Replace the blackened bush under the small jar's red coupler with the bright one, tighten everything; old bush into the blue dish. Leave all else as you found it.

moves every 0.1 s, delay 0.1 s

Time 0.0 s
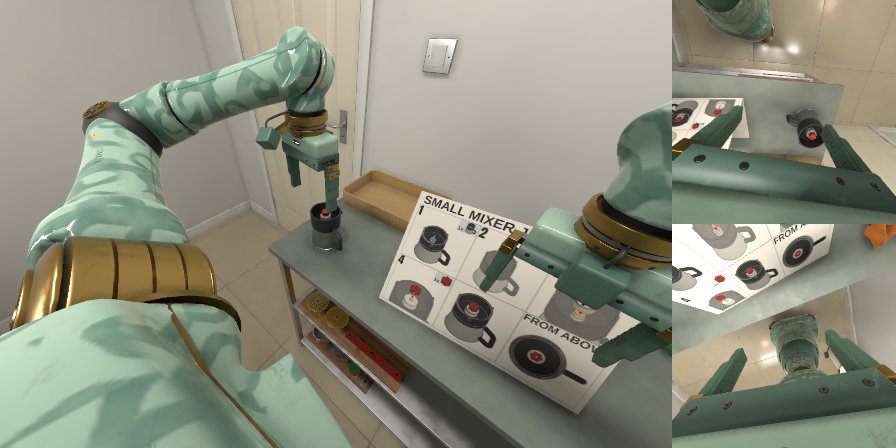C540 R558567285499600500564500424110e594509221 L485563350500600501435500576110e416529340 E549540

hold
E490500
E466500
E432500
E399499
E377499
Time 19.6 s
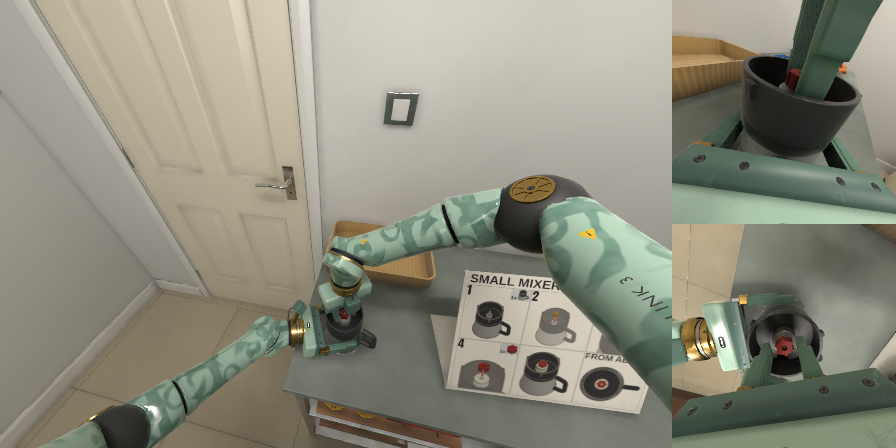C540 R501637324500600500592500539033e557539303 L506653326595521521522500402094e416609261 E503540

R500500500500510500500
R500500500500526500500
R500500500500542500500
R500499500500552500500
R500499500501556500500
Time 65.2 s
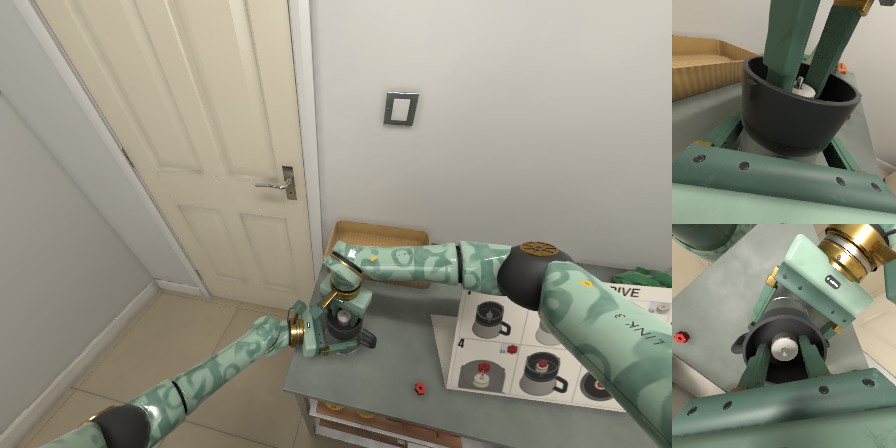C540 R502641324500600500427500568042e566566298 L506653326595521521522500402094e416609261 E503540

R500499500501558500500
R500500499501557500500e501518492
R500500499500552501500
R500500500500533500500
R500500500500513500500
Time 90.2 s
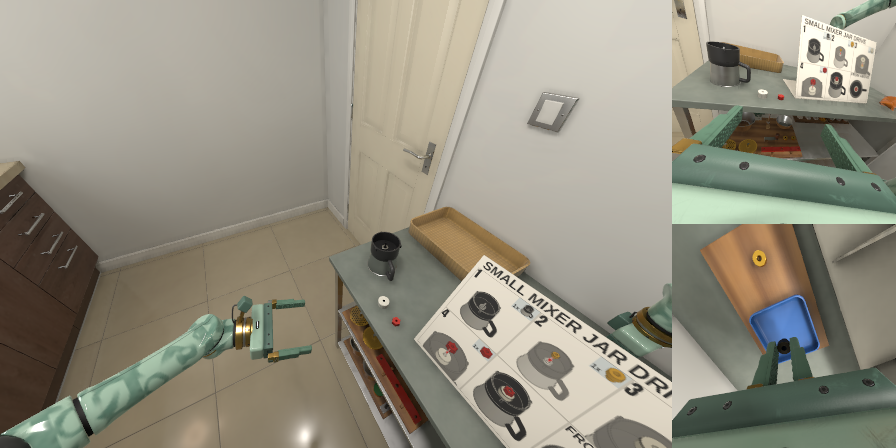C540 R651644301500600500404500473017e631547245 L478639320595521522522500402110e390599252 E503540

R500500500
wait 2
R499508500
R499517500
R500524500
R500524500
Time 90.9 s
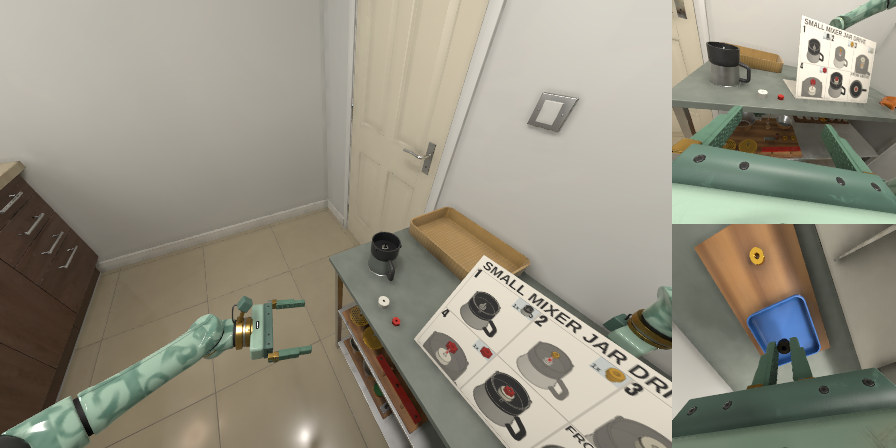C540 R651650301500600500404500473017e630550248 L478639320595521522522500402110e390600252 E503540

R500520499
R500515499
R500510500
R500506500
R500503500
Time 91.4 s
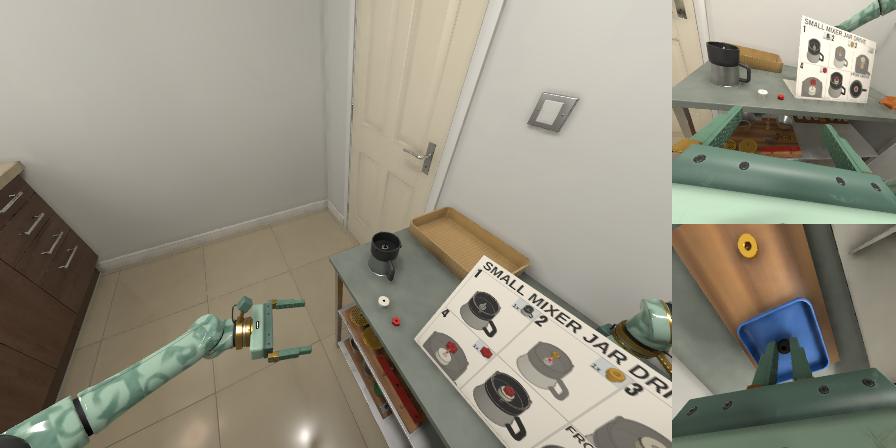C540 R651658301500600500404500473017e628555252 L478639320595521522522500402110e390599252 E503540

hold
hold
hold
R500501500500500500513
R500500500
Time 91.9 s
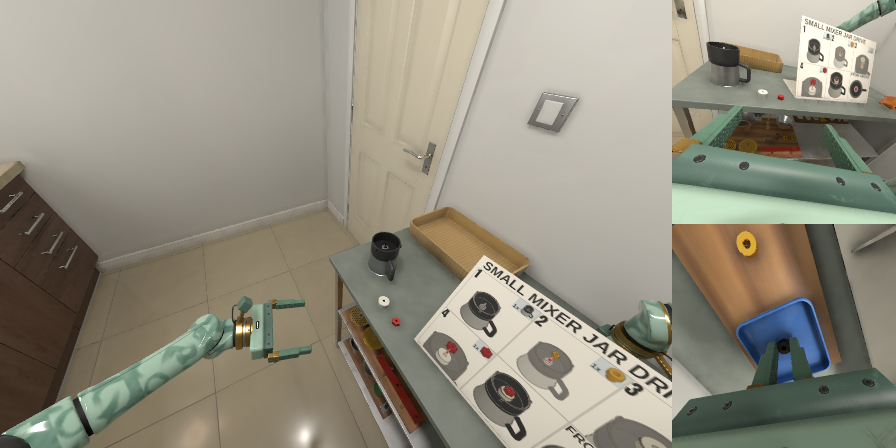C540 R651658301500600500404500473031e628555252 L478639320595521522522500402110e390600252 E503540

hold
hold
R500499499
hold
R500494500
R500485500
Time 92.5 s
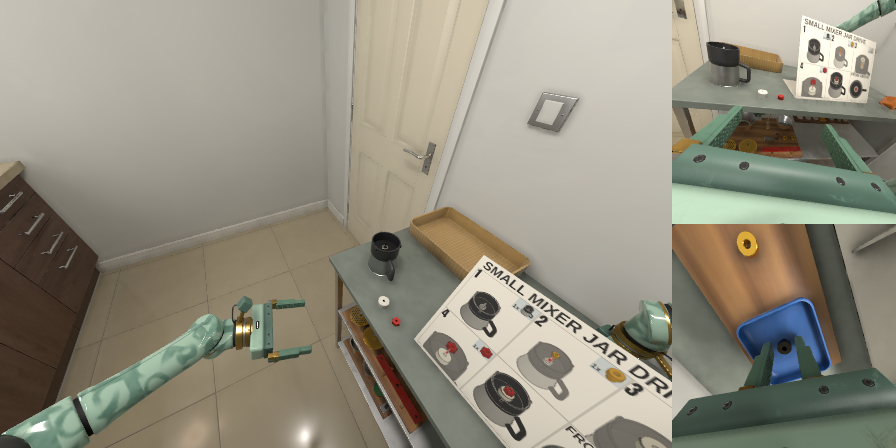C540 R651656301500600500404500473030e628554251 L478639320595521522522500402110e390600252 E503540

R501477497500500500505
R503472491
R506477480
R512490467
R516501458
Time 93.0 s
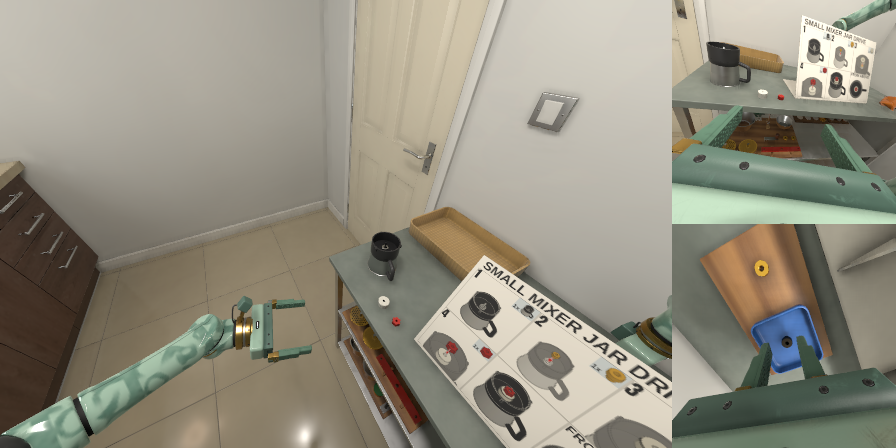C540 R655647291500600500404500473035e633547240 L478639320595521521522500402110e390600252 E503540

R516506456
R515507460
R512509468
R508510478
R504510489
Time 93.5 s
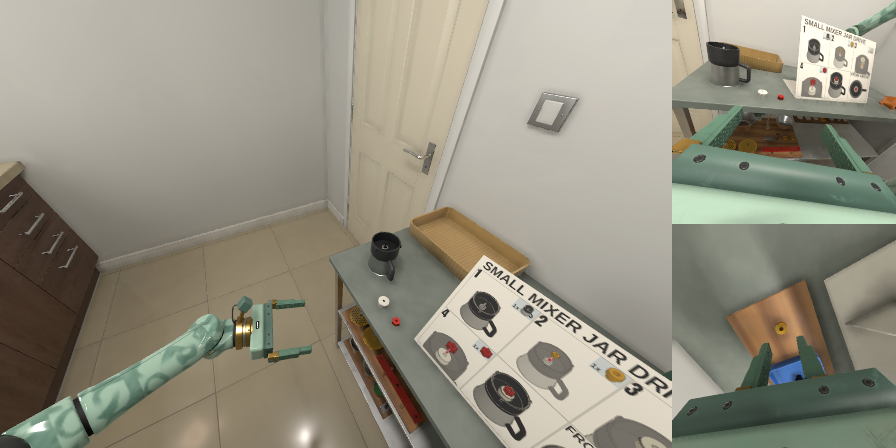C540 R661651275500600500404500473035e634546230 L478639320595521522522500402110e390600252 E503540

R501508497
hold
hold
hold
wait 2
R501507499500500500496
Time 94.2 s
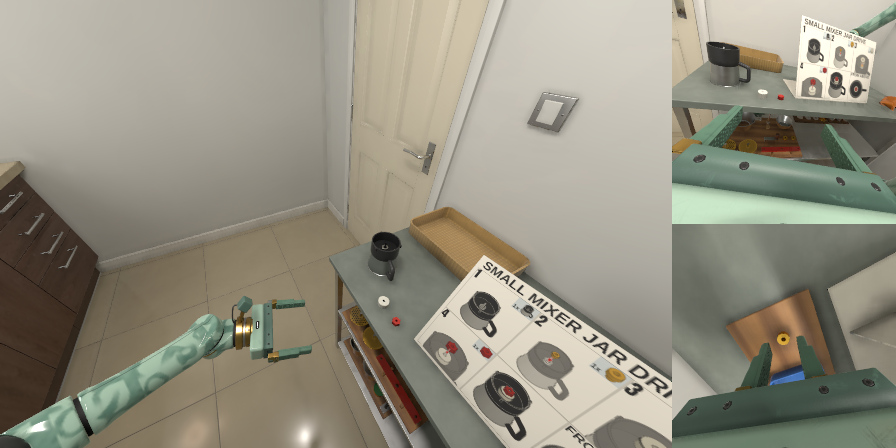C540 R661653274500600500404500473035e634547231 L478639320595521522522500402110e390600252 E503540

R501514498
R500516498
R500511499
R500506500
hold
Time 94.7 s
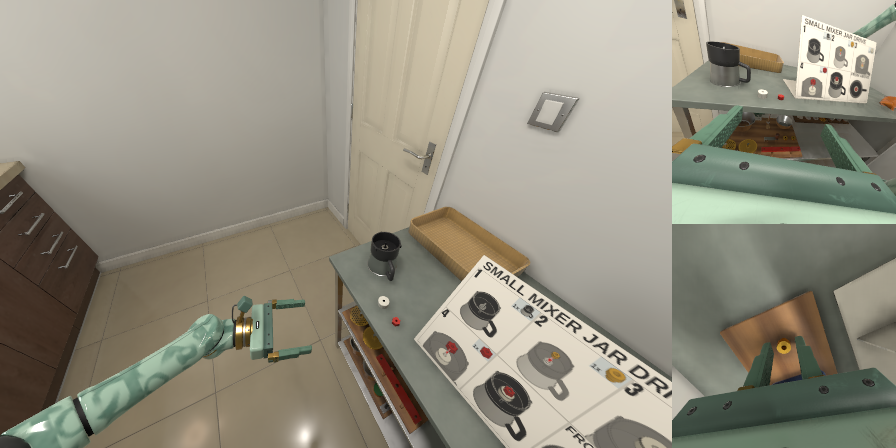C540 R661659273500600500404500473031e633550235 L478639320595521522522500402110e390599252 E503540

hold
hold
R499499500500500500468
hold
R500500499
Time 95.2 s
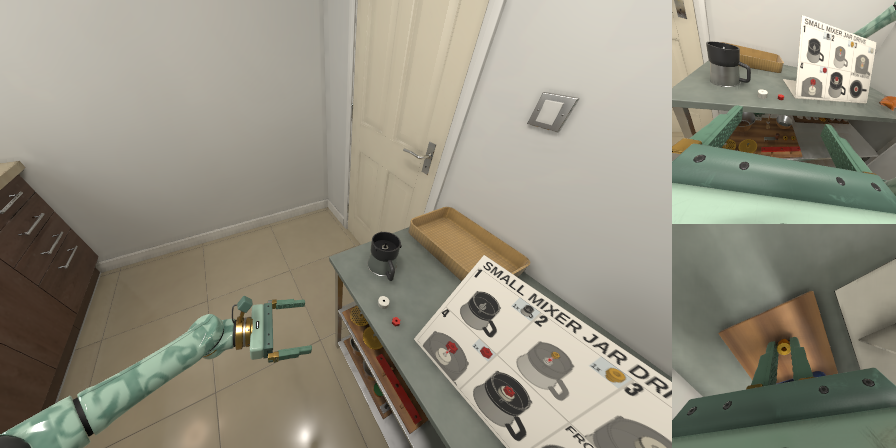C540 R661659273500600500404500473017e633550235 L478639320595521522522500402110e390600252 E503540

hold
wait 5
R501500500
hold
hold
hold
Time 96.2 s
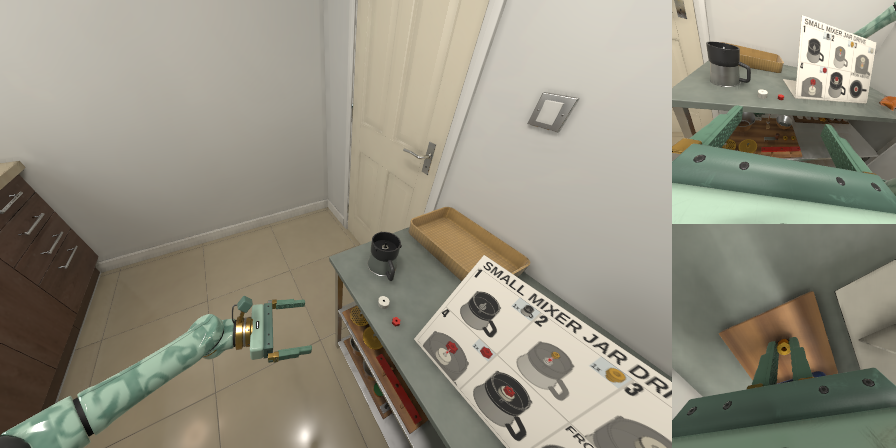C540 R662659273500600500404500473017e633550235 L478639320595521522522500402110e390600252 E503540

R500489500
R500478500
R499468500
R498464502
R497459508
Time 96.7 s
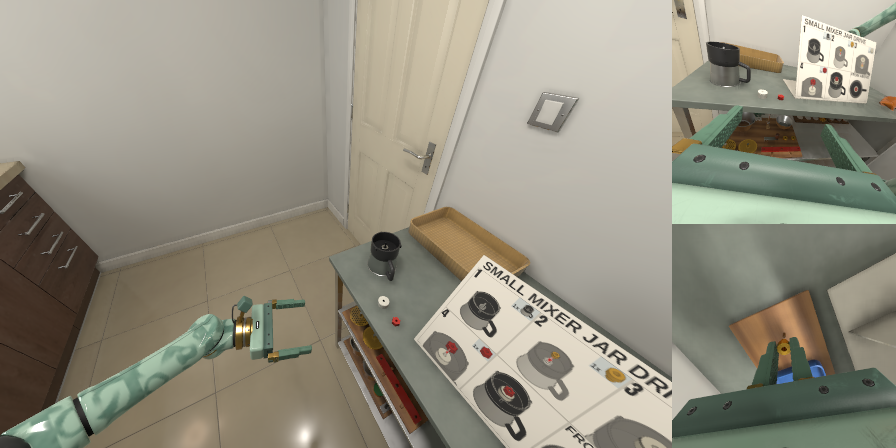C540 R661646274500600500404500473017e634545227 L478639320595521522522500402110e390600252 E503540

R495456514
R493453519
R491452522
R490451524
R490452524
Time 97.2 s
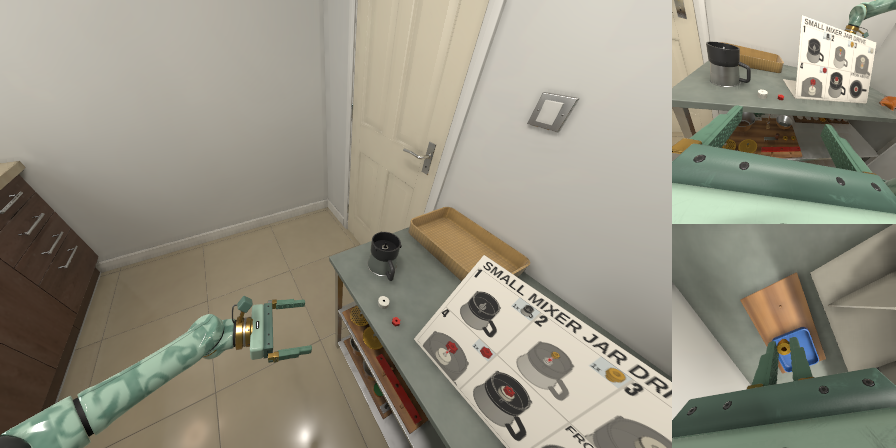C540 R658623284500600500404500473017e634541221 L478639320595521522522500402110e390600252 E503540

R491452524
R490452524
R490451525
R489452525
R483454524
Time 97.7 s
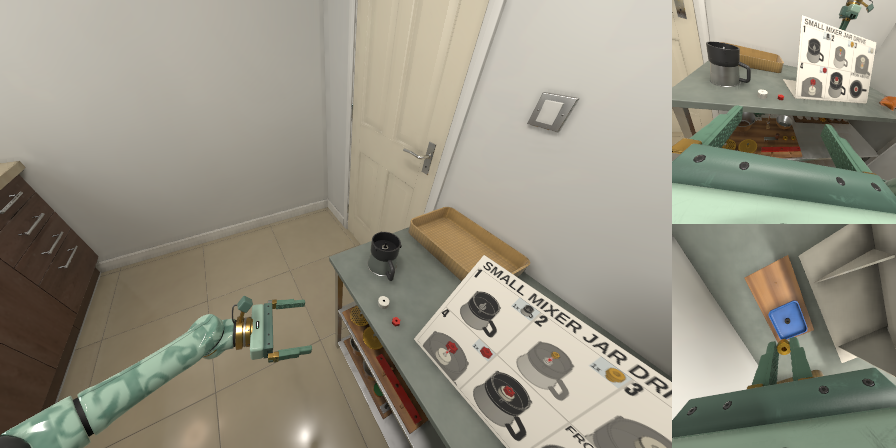C540 R653598296500600500404500473017e634539226 L478639320595521522522500402110e390600252 E503540

R475459523500498500500
R463469519500487500500
R454480514500475500500
R448491510499469500500e499495509 Le500500500
R446497507499468501500
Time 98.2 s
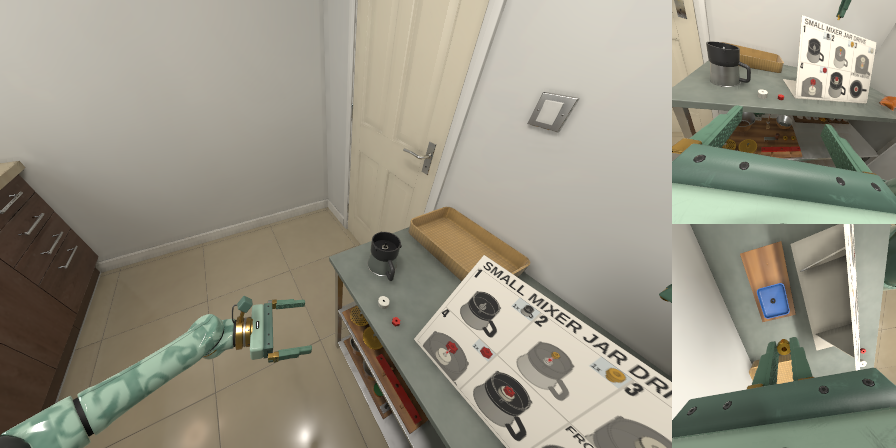C540 R631584306501600500419501441017e634538233 L478639320595521522522500402110e390600252 E503540

R445499506500468501500
R444502505500467501500
R444501505499467501500
R445501505499468501500
R445501506500468501500
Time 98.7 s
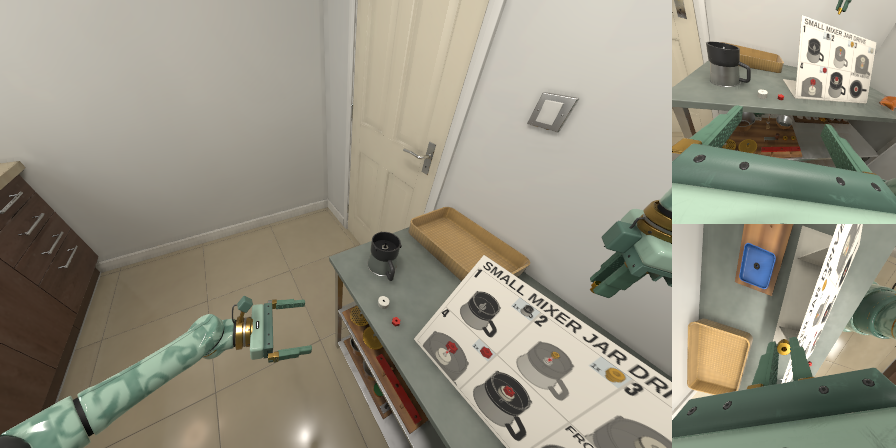C540 R606585308501600500459500409017e633536241 L478639320595521522522500402110e390600252 E503540

R445501505500468501500
R444501505500467500500
R444501505500467500500
R444501506499468501500e483493538
R446501505499469501500
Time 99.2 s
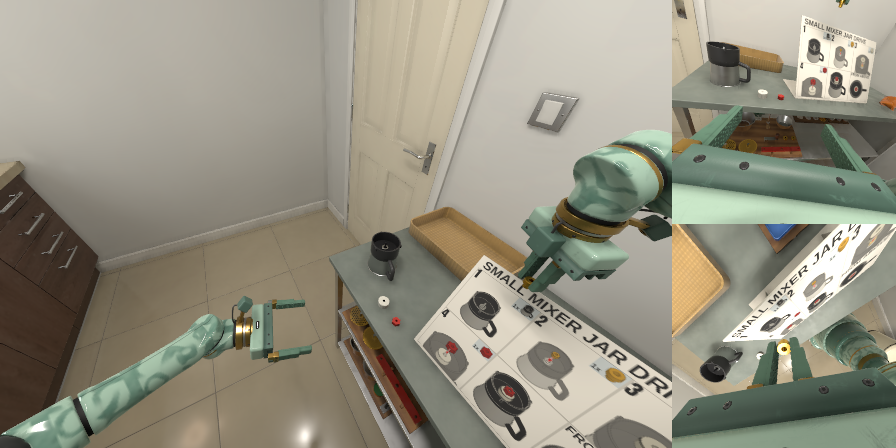C540 R577585311501600500516500401017e626534259 L478639320595521522522500402110e390600252 E503540

R452500505500472501500
R460500503500477501500
R472500502500484501500
R482500501500489501500
R491500500
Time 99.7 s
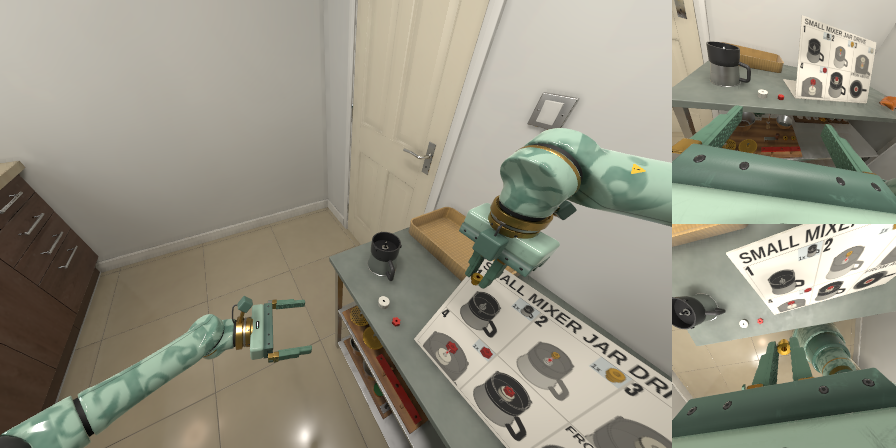C540 R558585313500600500552500414017e618532272 L478639320595521522522500402110e390600252 E503540

hold
R500500500500500500500
hold
hold
B501502498
B504505494
